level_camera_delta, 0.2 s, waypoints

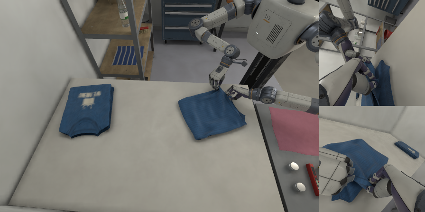R 345 788 638, 10 97 -22, -83 -4 -55, 0, tips 17 35 126, 21 51 126, 4 48 125, -13 47 122, -28 49 109. L 391 808 573, -64 76 -9, 43 26 -86, 0, tips 14 -33 124, 17 -47 124, 6 -45 63, -10 -43 56, -22 -42 51. Base. Camera 1641, -2 84 54, 100 2 0

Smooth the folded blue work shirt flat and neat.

R500500502499499500500t498507498i500495498m500499500r500500500l500500500 L502500492502499500500t506461480i508536475m500500500r500500500l501501501 B500500500
